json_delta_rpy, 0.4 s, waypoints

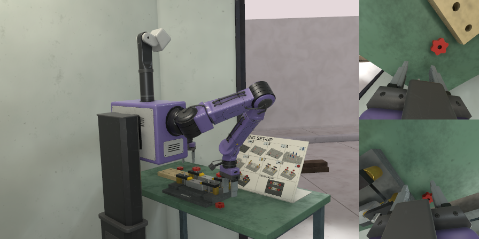R 331 -226 58, 0 1 -100, -26 -96 -1, 56. L 622 348 53, 0 0 -100, -56 83 1, 56. Base. Camera -854 -1189 613, 67 73 -13, 73 -68 -4

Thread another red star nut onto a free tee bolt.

{"right": {"position": {"x": -1.8, "y": -0.1, "z": 0.7}, "rotation": {"roll": 0.0, "pitch": -0.1, "yaw": 0.0}}, "left": {"position": {"x": -1.8, "y": -0.5, "z": 1.4}, "rotation": {"roll": 0.0, "pitch": -0.1, "yaw": -0.1}}, "base": {"forward": -62.1, "left": 0.0, "turn_left": 0.0}}
